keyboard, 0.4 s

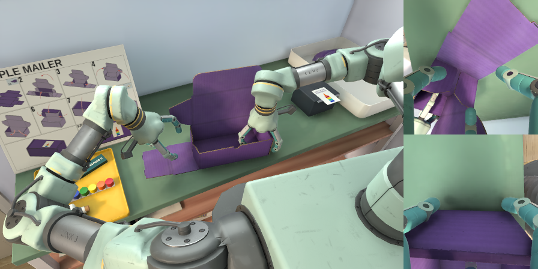R 197 641 588, 9 99 11, -28 13 -95, 94, tips 0 -55 147, 48 28 146, -47 27 146. L -96 588 520, 45 86 24, -89 40 22, 78, tips 0 47 147, 40 -23 146, -42 -24 147. Base. Camera 665, 0 73 69, 100 0 0

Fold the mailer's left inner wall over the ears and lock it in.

R> z20 L> a16 f5 s6 k6 q6 j5 x15 thumb 0 -7 -6 index -5 3 -7 middle 5 3 -5
